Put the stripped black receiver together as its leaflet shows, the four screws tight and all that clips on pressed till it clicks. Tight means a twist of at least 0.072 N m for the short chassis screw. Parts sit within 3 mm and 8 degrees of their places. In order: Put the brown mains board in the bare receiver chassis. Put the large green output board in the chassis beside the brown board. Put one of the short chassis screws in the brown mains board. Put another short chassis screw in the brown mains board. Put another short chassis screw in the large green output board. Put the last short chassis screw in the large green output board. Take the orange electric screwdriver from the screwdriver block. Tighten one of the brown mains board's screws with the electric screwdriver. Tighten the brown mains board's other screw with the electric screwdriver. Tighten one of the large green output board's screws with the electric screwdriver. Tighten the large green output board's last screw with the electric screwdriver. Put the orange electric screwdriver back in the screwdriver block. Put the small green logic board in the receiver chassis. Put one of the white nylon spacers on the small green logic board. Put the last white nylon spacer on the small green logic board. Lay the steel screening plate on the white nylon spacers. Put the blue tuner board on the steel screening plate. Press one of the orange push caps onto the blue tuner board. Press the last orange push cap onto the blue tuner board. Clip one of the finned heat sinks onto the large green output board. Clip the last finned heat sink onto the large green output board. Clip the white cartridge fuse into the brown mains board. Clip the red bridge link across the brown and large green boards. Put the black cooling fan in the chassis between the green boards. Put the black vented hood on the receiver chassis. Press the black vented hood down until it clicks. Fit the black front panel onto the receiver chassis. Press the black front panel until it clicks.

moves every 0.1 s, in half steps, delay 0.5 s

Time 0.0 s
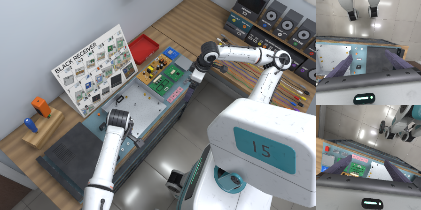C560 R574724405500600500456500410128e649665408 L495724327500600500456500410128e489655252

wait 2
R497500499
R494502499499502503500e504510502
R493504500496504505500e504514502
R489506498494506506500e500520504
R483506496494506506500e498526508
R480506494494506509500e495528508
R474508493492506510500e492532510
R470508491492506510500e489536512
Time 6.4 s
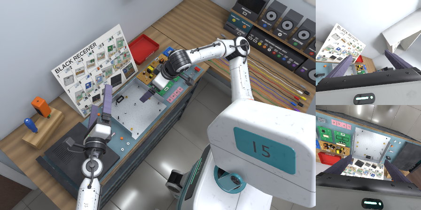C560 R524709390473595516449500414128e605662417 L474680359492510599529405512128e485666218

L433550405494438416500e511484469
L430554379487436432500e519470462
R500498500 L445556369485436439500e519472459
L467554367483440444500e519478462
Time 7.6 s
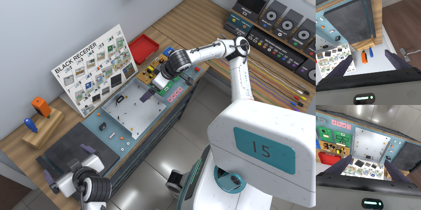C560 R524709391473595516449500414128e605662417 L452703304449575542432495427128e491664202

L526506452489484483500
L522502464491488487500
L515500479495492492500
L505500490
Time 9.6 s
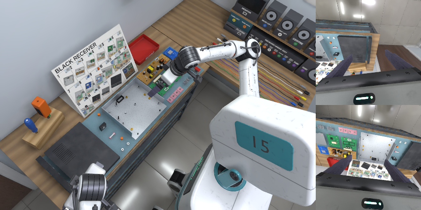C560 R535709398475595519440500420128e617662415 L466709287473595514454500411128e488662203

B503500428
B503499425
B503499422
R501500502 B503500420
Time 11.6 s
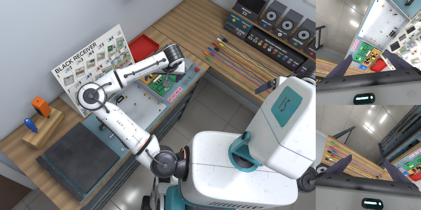C560 R668709395505595531401500517128e720662331 L538709407500595530400500500128e473662348

B501500484
R498500501 L496500498 B500500491
L497500499 B504500497
B515500500
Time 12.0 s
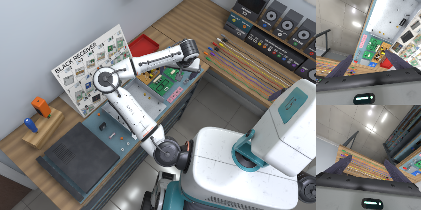C560 R681709385509595530405500530128e725662313 L554709413504595530401500513128e482662365

R501500502 B531500501
B543500500
B549500499
B546500499
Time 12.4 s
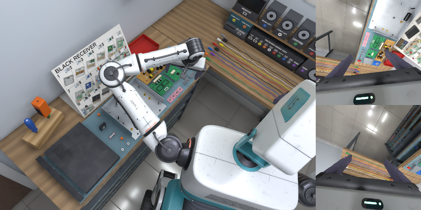C560 R685709382510595529406500534128e726662307 L559709415505595530402500518128e486662371

B535500500
B519500500
B505500502
B499500508
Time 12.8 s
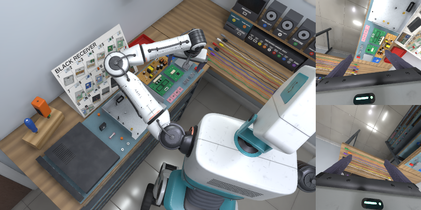C560 R689709396510595529406500534128e729662318 L563709430505595530402500517128e489662382

B499500517
B500500526
R498502504 B501500534
L499500498 B502500542
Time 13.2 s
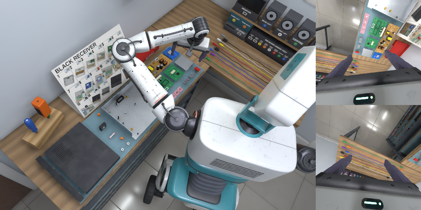C560 R692710409510595529406500534128e733662334 L566710443505595530402500518128e494662398

B503500549
L498500501 B503500556
B503500562
L499500498500498500500 B503500567
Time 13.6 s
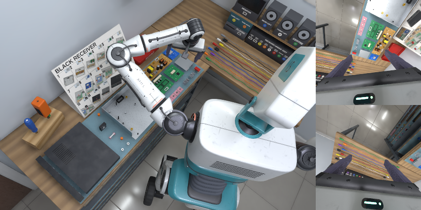C560 R686709414509595530404500528128e732662340 L558709440503595530401500511128e490662392

R498498501 L499500498 B503500572
B503500575
B504501578
B504501580
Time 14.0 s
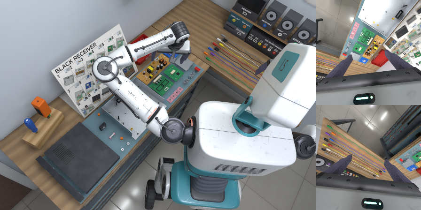C560 R670709428504595531401500513128e727662360 L539709433499595531400500495128e480662376

B503500580
B503500579
B503500578
B503500577
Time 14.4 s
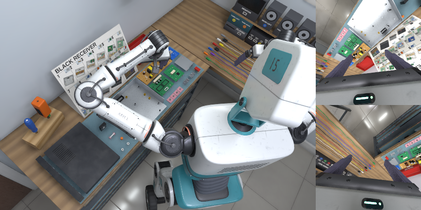C560 R643709442497595531401500490128e714662389 L515709417492595530404500472128e470662349

B503500573
B503500569
B503500564
B503500558
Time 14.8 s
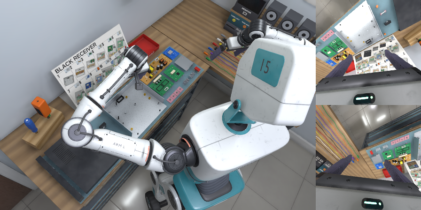C560 R611709450489595529406500466128e693662416 L493709394485595527414500450128e466662317

B502500551
R503500501 B502500544
B502500537
L501500502 B501500529
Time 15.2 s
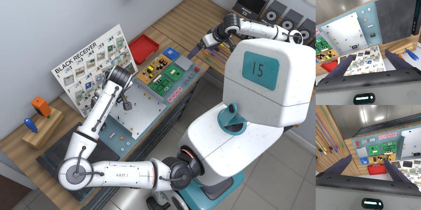C560 R581709450483595526416500446128e668662436 L478709370479595523427500432128e469662288

B501501520
L501500502 B500500511
R503500501 L499500503500502500500
hold
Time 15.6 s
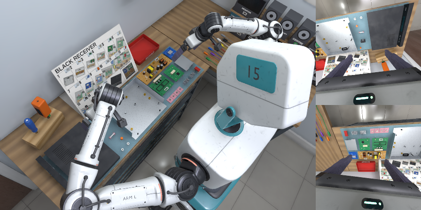C560 R561709447480595523425500434128e648662446 L472709352476595519438500421128e476662268

hold
R497500499
hold
hold
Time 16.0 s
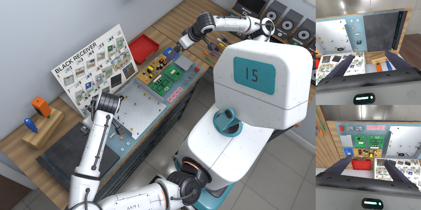C560 R555709445478595522429500430128e640662450 L470709345475595518442500418128e479662261

R498500511500498500500
R494500520500494500500
R493500523500494500500
R495500518500494500500
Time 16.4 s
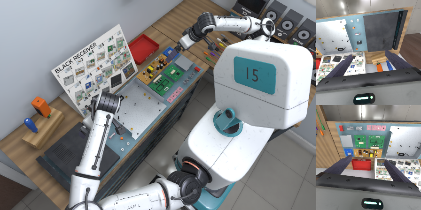C560 R555709445478595522429500430128e640662450 L470709346475595518442500419128e479662261

R496500509
hold
R500500500
hold
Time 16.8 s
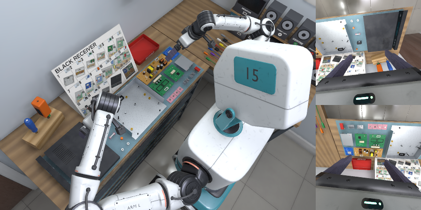C560 R554709448478595521431500428128e640663450 L470709346475595518442500419128e479662261

R498502501500500500460 L499504498
R490516504498500497460 L497522492498508497500
R479534508494498494460 L495544482493518493500
R462556515492496491500 L490572469490526488500
R451574520491496489460 L486594459486534485500
R446584523489496486460 L484602456484536486500
